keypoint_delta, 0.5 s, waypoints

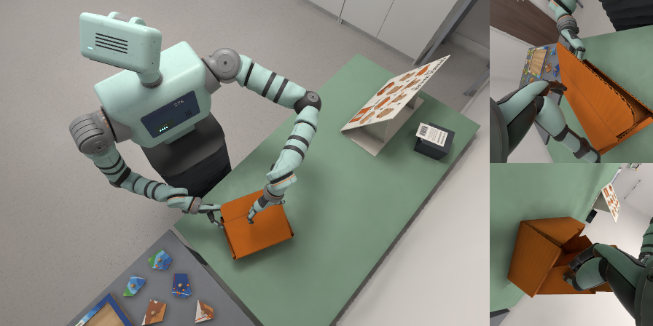R -122 1033 212, 49 31 -82, 85 5 52, 0, tips 13 37 102, 19 47 107, 3 47 104. L 36 950 245, 29 95 -13, 88 -21 43, 81, tips 13 24 95, 17 -102 96, 3 -103 98. Base. Camera 1143, -4 91 41, 100 4 0

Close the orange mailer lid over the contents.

R502500501500501500500501500t502506498i499496498m501496498 L488508507502497514506503509t500499501i500501500
